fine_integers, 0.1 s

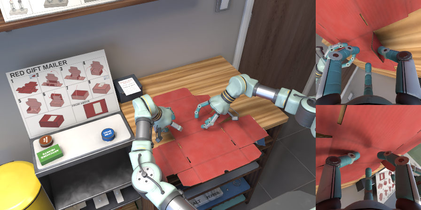R 684 -45 34, 14 57 -81, -9 82 56, 49, tips 0 -32 146, 28 17 146, -28 17 147. L 685 110 77, 14 -57 -81, 10 82 -56, 50, tips 0 34 147, 28 -17 147, -28 -17 147. Base. Camera -40 496 981, 66 -29 -69, -41 -91 -1
68415,-4462,3435,-694,28386,8886,4868,0,-3171,14638,2811,1656,14643,-2813,1662,14677,68506,10979,7680,833,28380,-8905,5001,0,3382,14657,2796,-1655,14690,-2821,-1655,14690,0,0,0

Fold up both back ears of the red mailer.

68429,-4469,2882,-698,28395,8954,5555,0,-4164,14838,2831,1639,14666,-2837,1686,14685,68481,8029,8172,842,28378,-8918,4944,0,3256,14626,2819,-1677,14698,-2848,-1674,14698,8,-3,0
